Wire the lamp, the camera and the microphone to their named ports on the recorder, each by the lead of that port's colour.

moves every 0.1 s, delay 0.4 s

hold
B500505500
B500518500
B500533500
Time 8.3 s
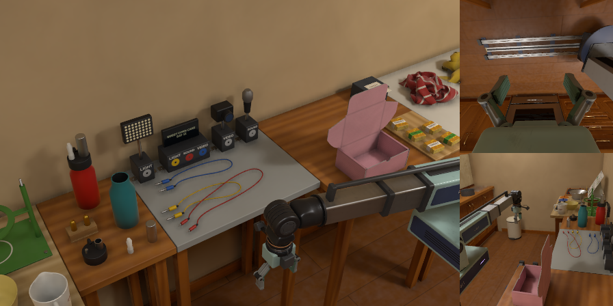C538 R534788482500600500584500554096e557733492

B500541500
B499537500
B499523500
hold
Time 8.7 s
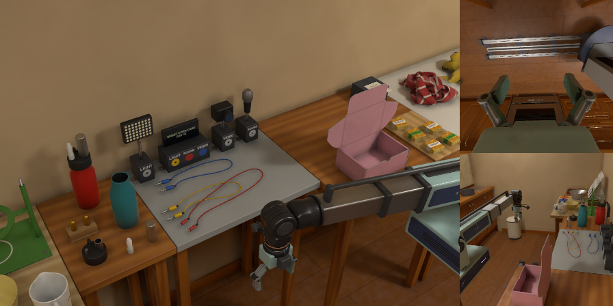C538 R531787480500600500584500554096e555733491

hold
hold
hold
hold
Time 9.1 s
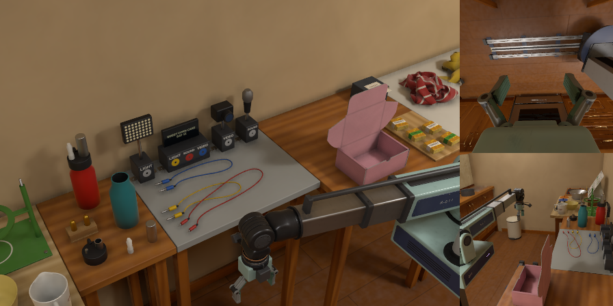C538 R519788472500600500584499554096e542733482

hold
hold
R496500507500498501460
R492499516500495501460
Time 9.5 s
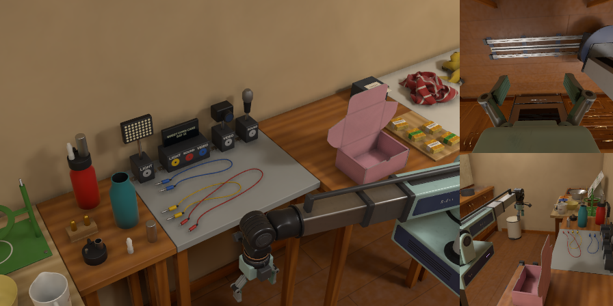C538 R520788473500600500584500554096e542733482

R483498532501490503460
R476498547501486504460
R469497561502482506463
R464496570502479507500
R462496574502477507500
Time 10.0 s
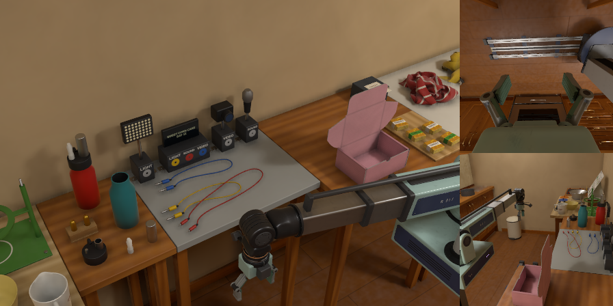C538 R519788474500600500583500556084e542733484

R461496576502477507500
R461497576502477507500
R461497576503477508500
R461499576503477508500
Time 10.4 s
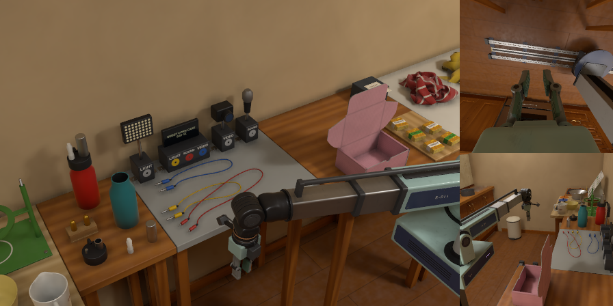C538 R511787489495600501573503568026e537733498

R461500576503477508500
R461502576503477507500
R461504576502476507500
R461507576502476507500
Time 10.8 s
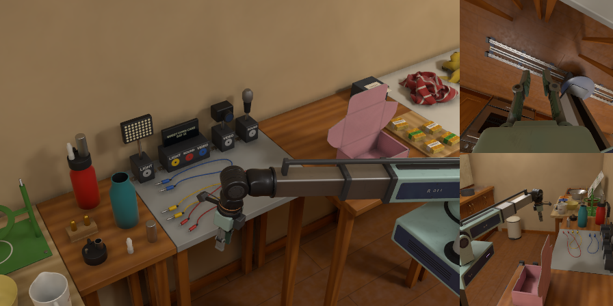C538 R496786516486599500550507586023e529732520

R461509576502477507500
R461511575503477507500
R461512574503477508500
R461513574502477508500
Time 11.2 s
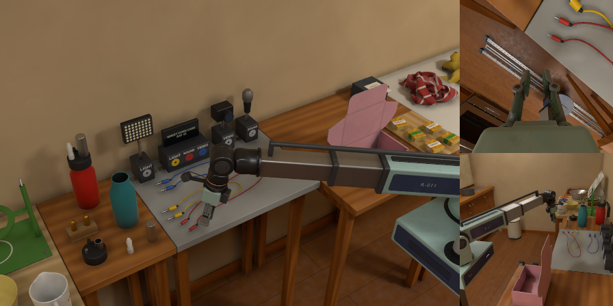C538 R483786540479598497525508596023e520733542

R462514575502477508500
R462515575502477507500
R463515574502477507500
R464513571502479507500
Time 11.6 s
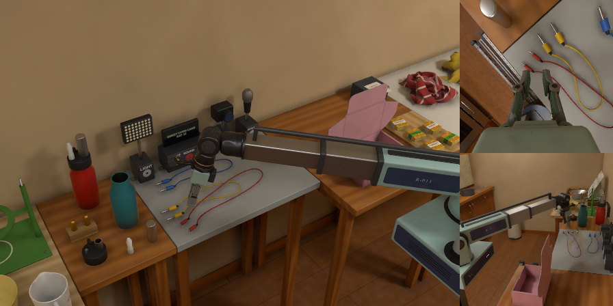C538 R472789562473596493502508600023e511737566

R467513565502480507500
R474510551502485505500
R482507536502489504500
R490503520501494502500
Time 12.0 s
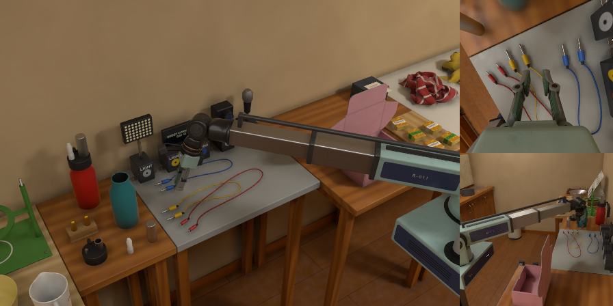C538 R457794589467593486473505596023e500742591

hold
hold
hold
hold
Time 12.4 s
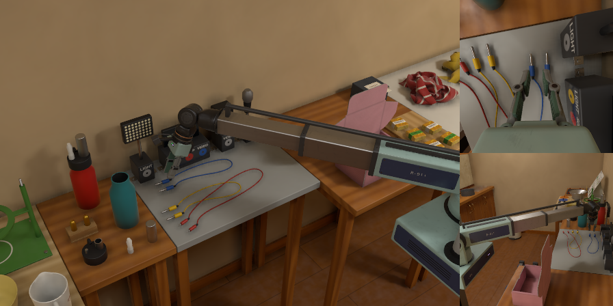C538 R448798607465592481455501589023e492746610

hold
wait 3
R498507502
R496514504
R495524506500499500500
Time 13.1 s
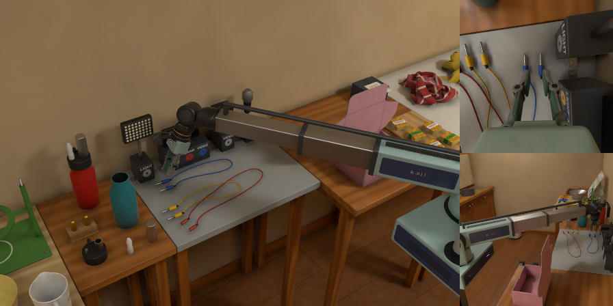C538 R447798609464591481453500588023e491746612

R495529507
R496529505
R498523503
R499514501
hold
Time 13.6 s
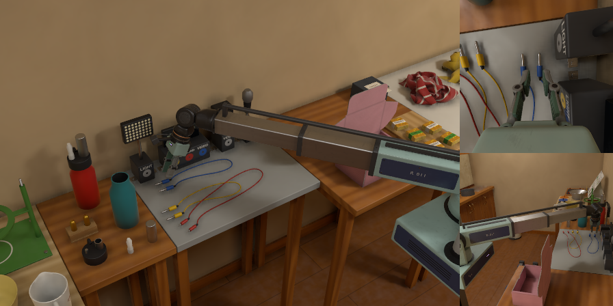C538 R446802610464591481452500588023e490749613

R500503500
hold
hold
hold
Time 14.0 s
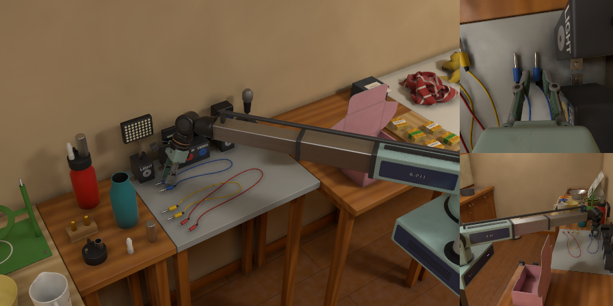C538 R445809611465591480452500588023e489757614

R500500500500500500477
hold
hold
hold
hold
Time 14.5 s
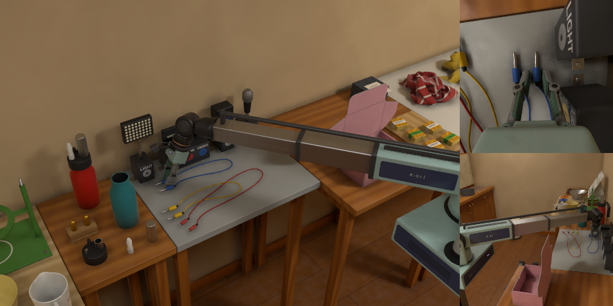C538 R445810611465591480452500588023e489757614

hold
R500495500
R501487499
R502472497
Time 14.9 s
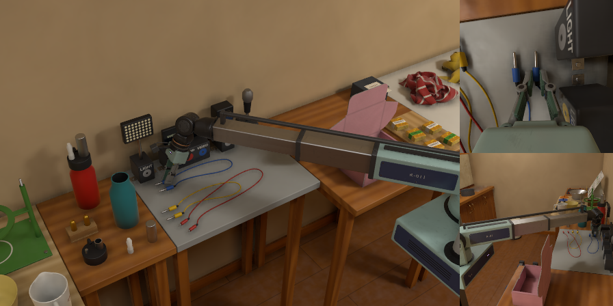C538 R445810611465591480452500588013e489757614

R504454495
R510442496500504500500
R521438499500511500500
R535447505500520500500
R550462513500529500500
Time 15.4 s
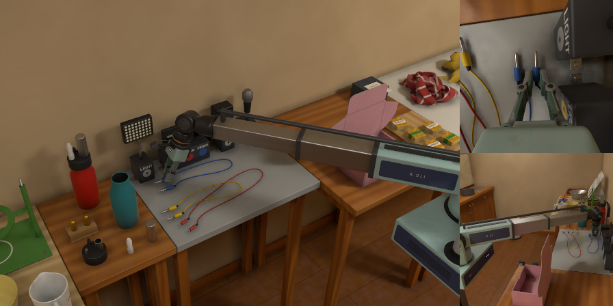C538 R445807611464591480452500588013e489754614

R560477520500536500500
R565491524500540500500
R566499526500542500500
R567504526501543500500
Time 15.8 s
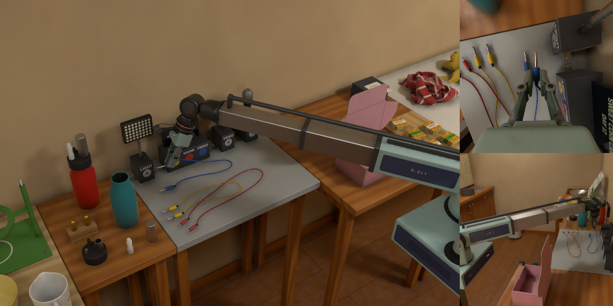C538 R451788611463591484461500592013e496738611

R567505526501543500500
R567505525500543500500
R567506526500543500500
R567508528500543500500
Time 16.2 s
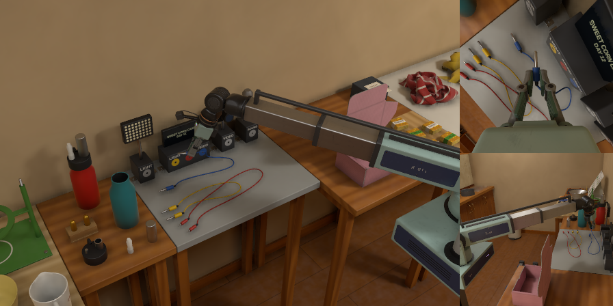C538 R471783618460591501502500600013e517733609

R560513530500540500500
R549521533500536500500
R531529535500527500500
R511535534500517500500
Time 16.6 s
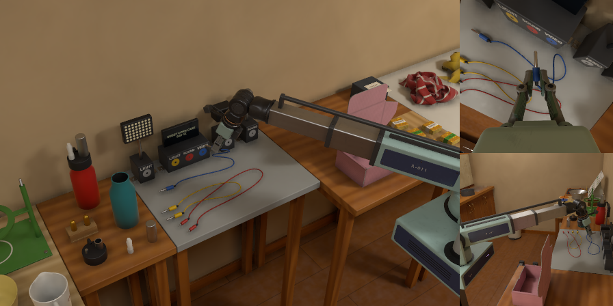C538 R492784627464591520548500588013e536735606

R497535529
R491530524
R492522516
R495512509500501500500
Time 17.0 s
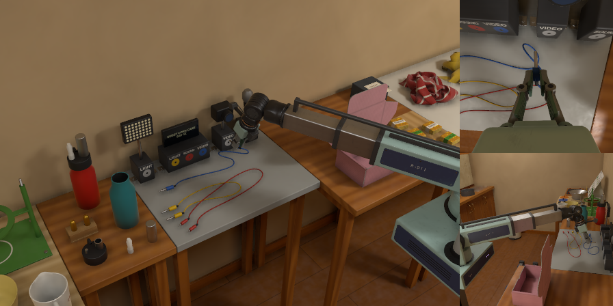C538 R508789636474591531577500564013e546740608

hold
hold
hold
hold
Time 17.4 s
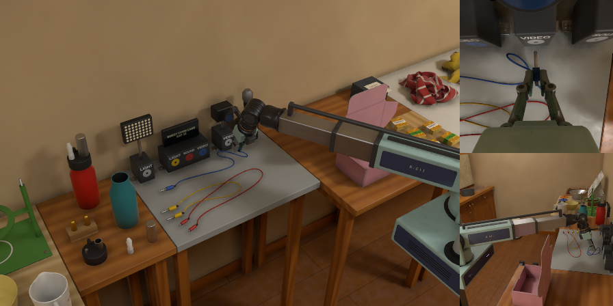C538 R508800645477591534583500555013e543749615

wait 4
R499500503
R497501505500499500500
R496501508
R494501509
R493500511
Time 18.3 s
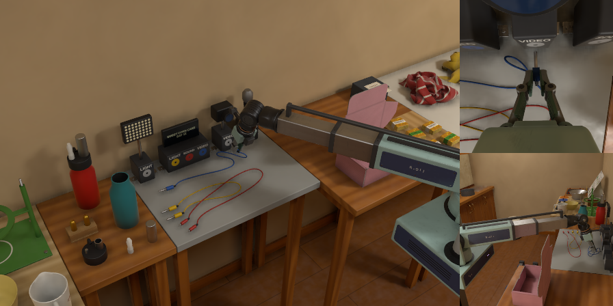C538 R507802646478591534584500554013e542750616

R492500512501500500500
R492500513
R491500514
R491500515501500501500
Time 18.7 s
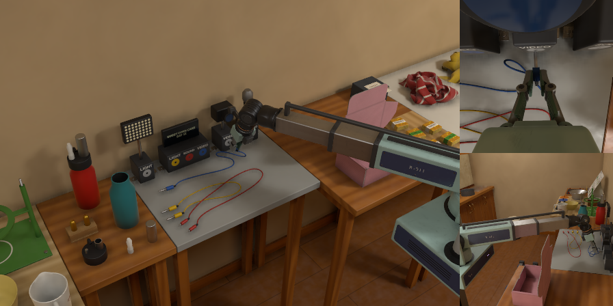C538 R506802649477591534583500555013e541750618

R490500515
R490500515
R490501514
R492500511
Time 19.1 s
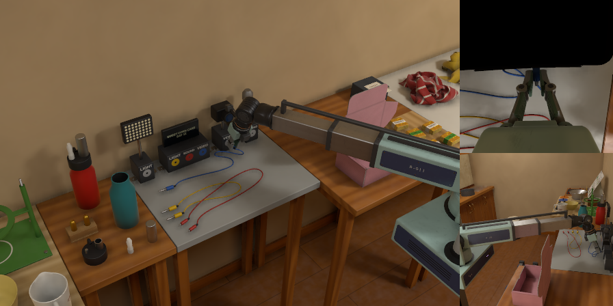C538 R504802652478591534583500555013e539750621

hold
hold
R496500504502500501500
R499500500
